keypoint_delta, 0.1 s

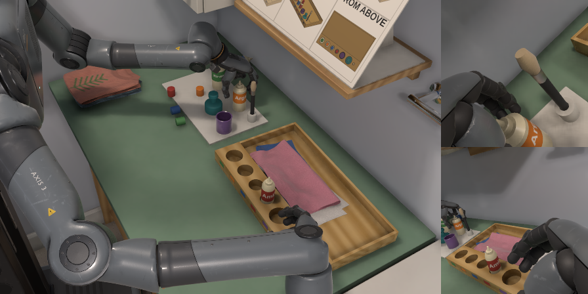R 104 814 619, -50 64 59, 71 -8 70, 50, tips 16 14 124, 27 80 124, 6 80 125, -16 80 121. L 47 918 1205, -1 100 0, -94 -1 -35, 58, tips 17 -10 124, 27 -84 125, 6 -84 125, -13 -40 66. Camera 991, -1 69 72, 100 1 0

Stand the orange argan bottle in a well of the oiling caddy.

R500500500497500497503500503t500500500i500500500m500500500r500500500 L500500500505499502495499498t500495500i500504500m500505500r500500500
